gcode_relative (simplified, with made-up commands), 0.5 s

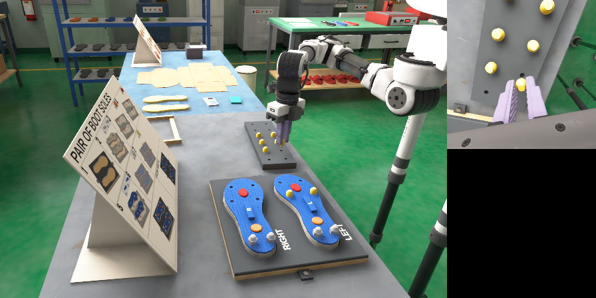R 585 3 60, 0 0 -100, -77 -63 0, 14. Base. Camera 743 902 510, 2 -88 -48, -100 -3 2

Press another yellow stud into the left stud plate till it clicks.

G91 G1 X13.0 Y87.8 Z35.3 A0.0 B0.0 C0.0 S0.5
